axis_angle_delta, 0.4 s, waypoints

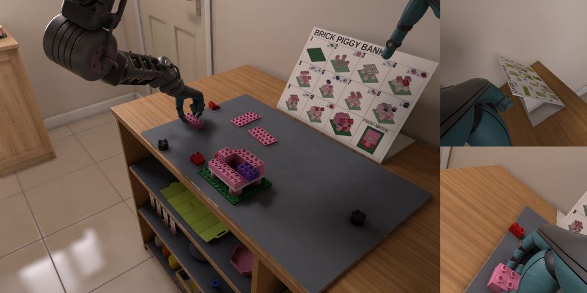R -184 -70 31, -1 1 -100, -8 100 1, 28, tips 15 24 125, 24 67 125, 7 67 125, -10 41 66. L 459 -29 406, 0 0 -100, -100 0 0, 96, tips 15 12 123, 21 -106 124, 4 -106 125, -13 -107 122. Base. Camera 680 -590 614, -66 49 -58, 60 80 -1

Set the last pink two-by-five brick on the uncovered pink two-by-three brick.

right position: 0.2 -0.1 2.2; gripper: 1.1; thumb: 0.2 2.9 -0.9; index: -0.2 -1.5 -0.4; middle: 0.0 -1.4 -0.5; ring: 0.0 0.0 -0.5
base: 0.0 0.0 0.0
